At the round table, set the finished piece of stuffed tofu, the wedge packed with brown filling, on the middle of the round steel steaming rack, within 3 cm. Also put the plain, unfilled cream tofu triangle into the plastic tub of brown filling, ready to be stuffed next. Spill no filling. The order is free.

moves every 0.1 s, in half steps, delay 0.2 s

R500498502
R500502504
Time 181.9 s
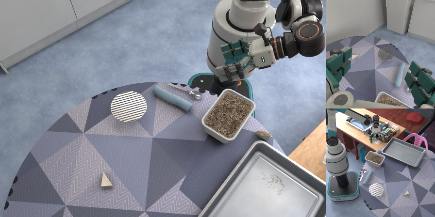C559 R540674390413548509525530592120e591586488

R498516504e500518498
R498532502e500536498
R498544502e501544494
R500546502e501542492
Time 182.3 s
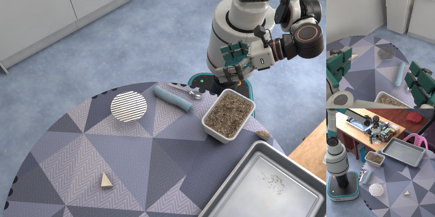C559 R540678390413548509525530592120e591590487

R500544502e501540492
R500536502e500538496
R498532502e500538500
R498532504e500540500
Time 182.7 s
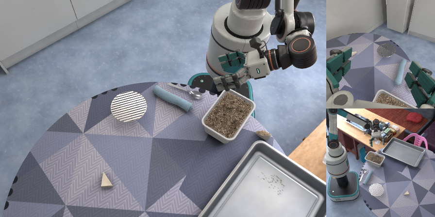C559 R540688390413548509525530592120e591599486

R500532504e500540502
R500524502e500536504
Re500520502
hold
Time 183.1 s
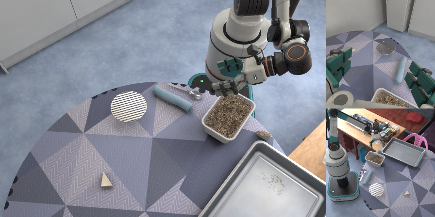C559 R540695390413548509525530592120e591607487

hold
hold
hold
R501504488478502495460
R505510472457504491460
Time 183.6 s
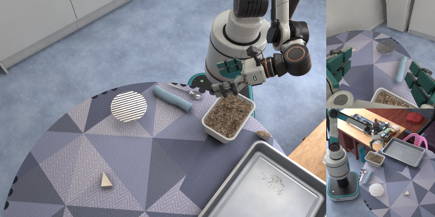C559 R540695390413548509525530592120e591608488

R508514465447504488460
R511518459441502487460
R513518457437504484460
R513518459438506480462
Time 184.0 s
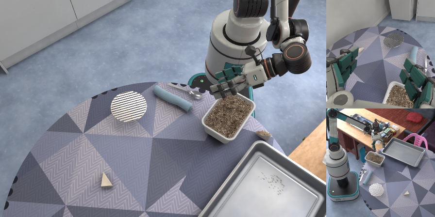C559 R541698383416554495531556577079e591607490

R513518459441506475500
R515520460444508467500
R517520460446508463500
R519522460446508463500
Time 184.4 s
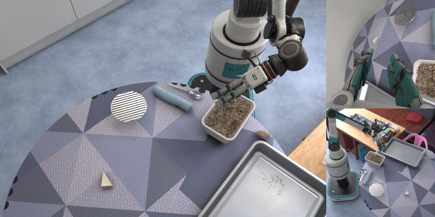C559 R545704373425560470548579538041e590607493

R519524460450512460500
R521524460455514454500
R523524462460514451500
R524526467462514449500
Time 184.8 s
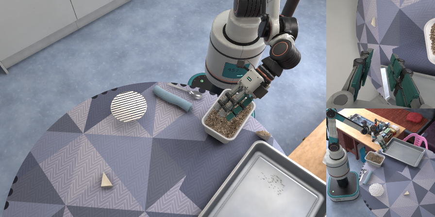C559 R548709364438564454569572507041e590607492

R526528467466516448500
R528530469470518446500
R531534474477520443500
R535534480481520441500
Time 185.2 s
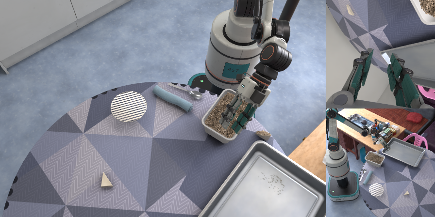C559 R555716355460570441591534478041e588607489

R536536484485522442500
R537536490489522440500
R539538497495524441500
R540538505501526442500
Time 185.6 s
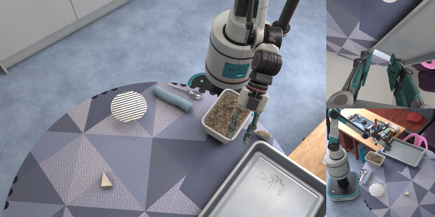C559 R563725351482575436591488460041e587609483

R541536511505526440500
R542536517509528441500
R541536525515530445500
R541534529520530448500
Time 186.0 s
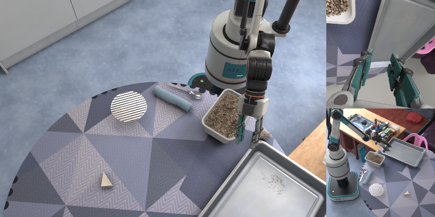C559 R571733352500579439571456444041e585610477

R538532533524532449500
R538532537528534451500
R537530541531536457500
R537530545537536462500
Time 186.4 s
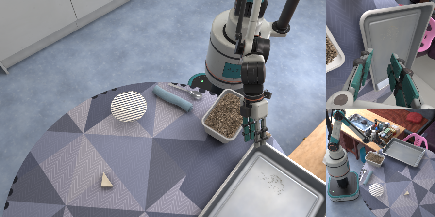C559 R580741358519583448533445423041e583612473

R536528549541538465500
R534528548540540469500
R534526552541542475500
R532524552543542479500
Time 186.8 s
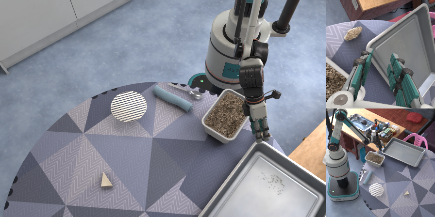C559 R588748367531588464494464407041e583613469

R528520548538538484500
R521516539531530490500
R513508524519516494500
hold
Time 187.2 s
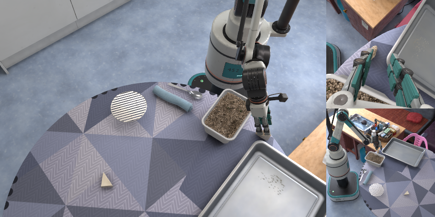C559 R595753377536591479461494408041e584614466

hold
hold
hold
hold
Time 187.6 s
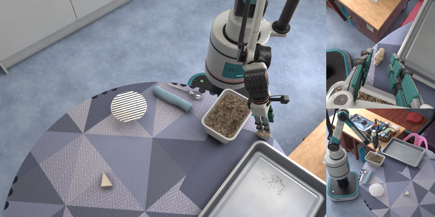C559 R597754379536592483458500409041e584615466

R498496504
hold
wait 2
R502512500500512498500
R504526500500524498500
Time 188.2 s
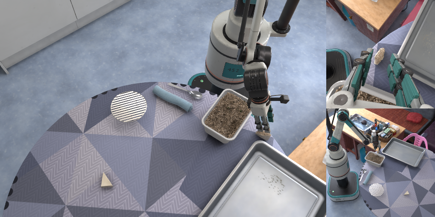C559 R596754379536592483458500409041e584614466

R506534499500530500500
R508538499500532500500
R513546494500520500500
R515550490
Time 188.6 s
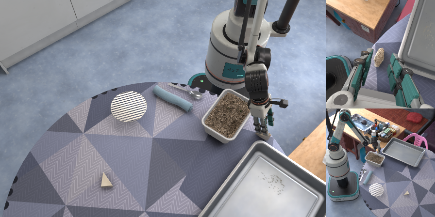C559 R598763379532591475438501422041e585617460

R513540492
R509524495500500500500
R504510498
R500502502
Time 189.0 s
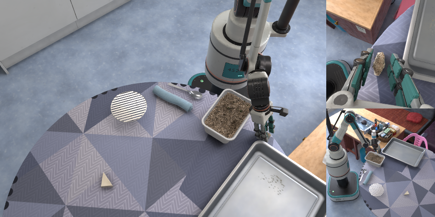C559 R601771377532591474437500422041e585623450

hold
hold
R500496500500500500477
hold
hold
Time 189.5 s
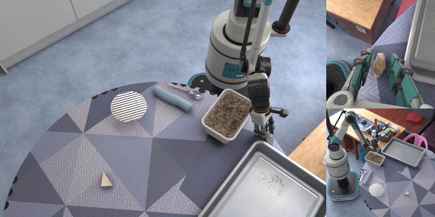C559 R601772377532591475437500422041e585623450

hold
R498498502
hold
hold
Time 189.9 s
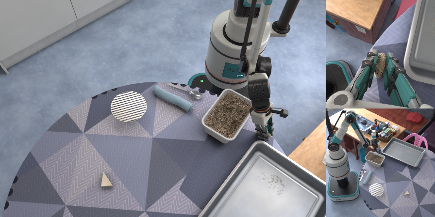C559 R601772376532591475437500422019e585623450

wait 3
R500496502
R498484502
R494468503
R489448505
R487434505
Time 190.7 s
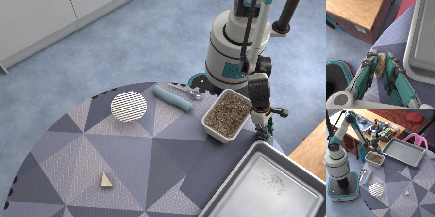C559 R601770376532591475437500422019e585621453

R489436505
R492446503
R494468501
hold
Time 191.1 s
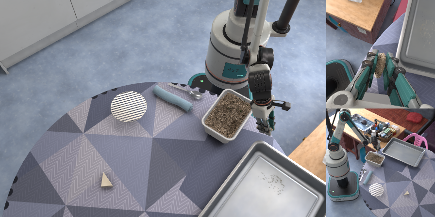C559 R599757377532591475437501422019e586614466

hold
hold
R498468502498508500500
R488440503498516500500
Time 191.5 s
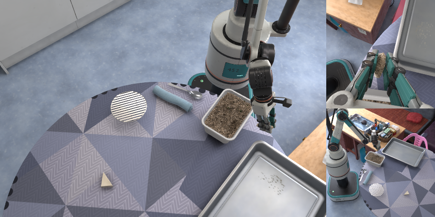C559 R598754377532591475437500422019e586614467

R458440511498524500500
R426454515498528500500
R405476519498530500500
R397494520498530500500
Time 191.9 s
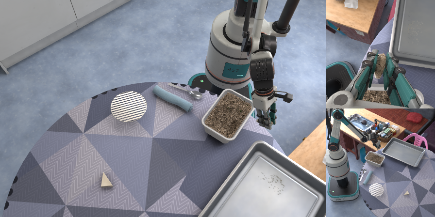C559 R592744378528591470427500432019e586609482

R393502519498530500500
R393502519500530500500
R395502521500530502500
R395502521498530502500
